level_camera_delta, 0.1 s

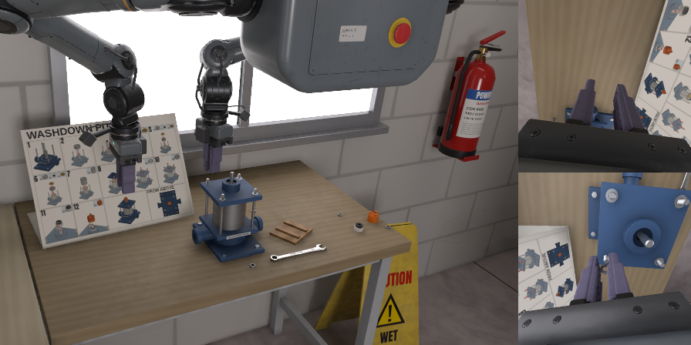R -73 586 1269, 0 100 0, 69 0 -72, 14. L -263 582 1121, 0 100 0, -48 0 88, 28. Base. Camera 1570, 4 42 91, 100 -9 0

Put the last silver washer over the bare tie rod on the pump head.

R500503500500500500497 L500500500500500500500
